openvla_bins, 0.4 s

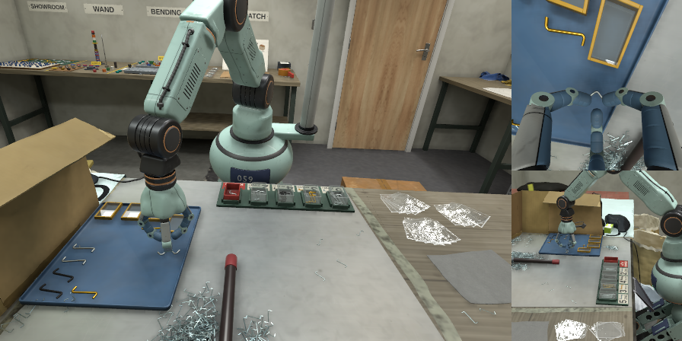R -195 159 679, -4 89 46, 97 15 -21, 18, tips 0 -17 133, 15 9 132, -15 9 132. Base. Camera 488, 4 -89 -45

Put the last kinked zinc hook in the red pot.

127 145 138 128 137 133 32 128 128 128 128 128 128 128 128 128 128 128 128
